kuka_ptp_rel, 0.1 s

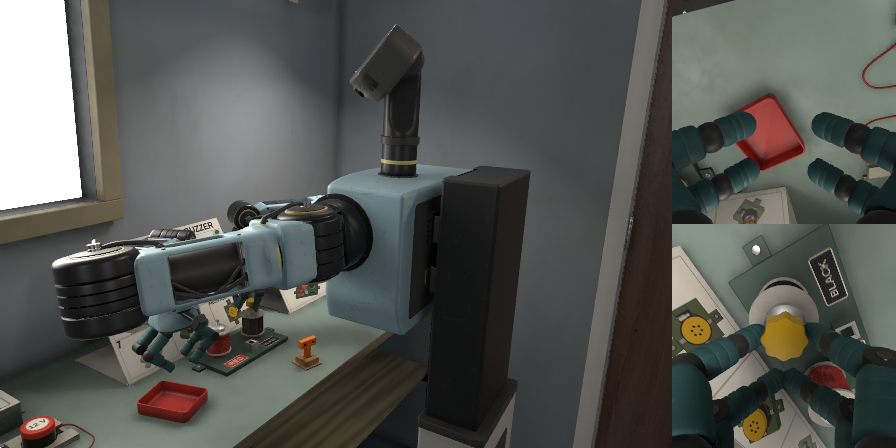R joints 72 29 -81 89 -105 89 87, 496 -102 103, 0 0 -100, -88 47 0, 23, tips 18 -19 130, 19 20 131, -19 6 126, -19 -6 126. L joints 84 73 -95 133 -100 83 138, 351 242 132, 0 1 -100, 23 97 1, 32, tips 19 24 109, 19 -24 109, -19 -24 110, -19 24 109. Torso joints 720. Base. Camera -341 834 622, 51 -82 -24, -85 -53 3

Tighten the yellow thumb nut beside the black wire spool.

R: PTP_REL {A1 -0.69, A2 0.07, A3 1.12, A4 -0.56, A5 -0.40, A6 0.63, A7 11.79}
R: GRIP(7.9)
L: GRIP(31.8)
